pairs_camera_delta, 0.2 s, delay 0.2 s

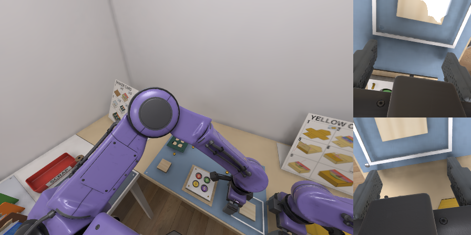R 348 371 429, 0 77 64, 47 -57 68, 94. L 216 326 482, 0 77 64, -47 57 -68, 94. Base. Camera 590, 0 -77 -64

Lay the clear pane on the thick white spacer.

R: position x=-8 y=-1 z=+4 rotation rx=+0.1 ry=+0.0 rz=+0.0 | L: position x=+7 y=+4 z=-2 rotation rx=+0.1 ry=+0.1 rz=-0.1 | base forward=+0 left=+0 turn_left=+0.0
